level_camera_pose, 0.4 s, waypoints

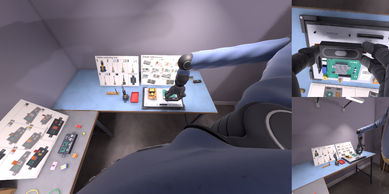R 234 679 473, 5 99 11, -100 4 1, 78, tips 0 -50 176, 15 50 178, -15 50 178. Base. Head -22 54. Camera 1573, 0 81 58, 100 0 0
R559670368505599511400504501078t500500500i500500500m500500500 B500500500 E500500

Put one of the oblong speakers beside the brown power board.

R520673367504599510400504502063t500531493i500474496m500474496
